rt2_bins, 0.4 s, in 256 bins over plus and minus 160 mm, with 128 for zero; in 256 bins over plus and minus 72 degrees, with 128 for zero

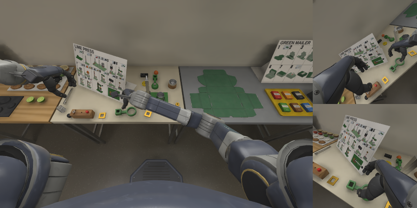R 467 194 134, -6 51 -86, 99 12 0, 52, tips 15 13 124, 24 80 125, 6 81 125, -10 40 66, -22 38 60. L 400 362 334, 0 -1 -100, -98 17 0, 42, tips 15 -19 124, 24 -75 125, 6 -75 125, -10 -41 66, -22 -39 60. Base. Head 0 58. Camera 102 2 700, 53 0 -85, 0 -100 0

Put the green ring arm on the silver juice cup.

0 127 166 84 134 129 128 116 128 128 128 128 128 128 128 128 128 128 128 128 128 128 128 128 128 128 128 128 128 144 128 128 128 128 128 128 128 128 128 128 128 128 128 128 128 128 128 128 128 128
